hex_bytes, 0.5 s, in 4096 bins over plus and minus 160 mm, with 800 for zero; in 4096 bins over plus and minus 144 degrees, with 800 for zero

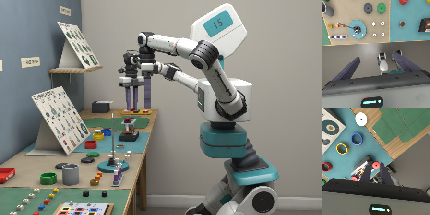R -157 327 2072, 0 100 1, 80 -1 60, 29. L -58 234 1604, 0 100 0, -5 0 100, 128. Base. Camera 476, 0 15 99, 100 0 0

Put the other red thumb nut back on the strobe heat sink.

6FE707792802800541FEB800800800800800800000800800800
